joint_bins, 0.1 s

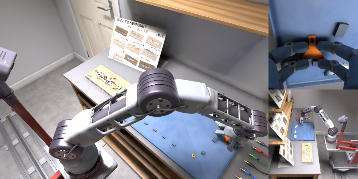R joints 46 49 77 22 55 -158, 845 -431 10, 24 20 -95, -19 97 16, 13, tips 18 -15 130, 18 15 130, -18 15 130, -18 -16 130. Torso joints 303. Base. Camera 290 -466 806, 44 54 -72, 70 -71 -9

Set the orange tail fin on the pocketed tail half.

128 128 128 128 128 128 10 128 130 127 128 125 127 128 125 127 128 130 127 128 128 128 128
